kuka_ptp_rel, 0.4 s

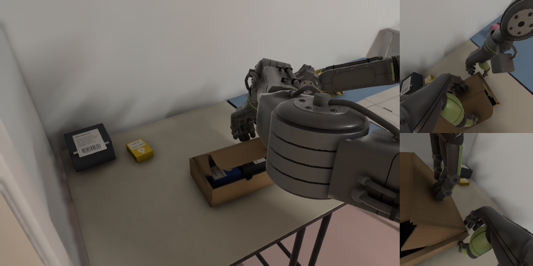R joints 65 26 -84 50 93 -30 -3, 657 -143 49, -2 25 -97, 93 36 7, 41, tips 15 19 124, 21 75 126, 4 75 125, -12 75 122, -28 77 110. L joints 85 6 -100 61 79 -53 40, 589 -51 144, -21 -4 -98, -91 38 18, 62, tips 15 -8 124, 21 -85 125, 4 -85 125, -12 -86 122, -28 -88 109. Torso joints 439. Base. Camera 273 494 616, 56 -59 -59, -74 -67 -3

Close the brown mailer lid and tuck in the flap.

R: PTP_REL {A1 -0.04, A2 -0.12, A3 0.09, A4 -0.25, A5 0.13, A6 -0.05, A7 -0.23}
R: GRIP(40.3)
L: PTP_REL {A1 -3.57, A2 6.03, A3 -3.58, A4 12.65, A5 -27.82, A6 11.37, A7 22.80}
